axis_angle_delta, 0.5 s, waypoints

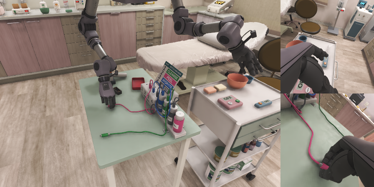R 226 -338 16, -1 -1 -100, 97 -25 0, 17, tips 16 28 126, 21 59 126, 5 60 125, -11 40 66, -27 37 59. L 694 177 262, 70 -7 -71, 15 -96 25, 96, tips 15 12 123, 26 -105 124, 5 -106 125, -16 -106 122, -40 -102 103. Base. Camera 947 -662 623, -67 49 -57, 59 81 0

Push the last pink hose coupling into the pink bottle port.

right position: 0.0 -0.1 -0.2; rotation: -0.68 -0.71 0.20 0.3; gripper: 0.0; thumb: 0.0 2.0 -0.6; index: 0.0 -1.0 -0.2; middle: 0.0 -0.9 -0.2; ring: 0.0 0.0 -0.1; little: 0.0 0.1 0.0
left position: 0.0 0.0 0.0
base: 0.0 0.0 0.0
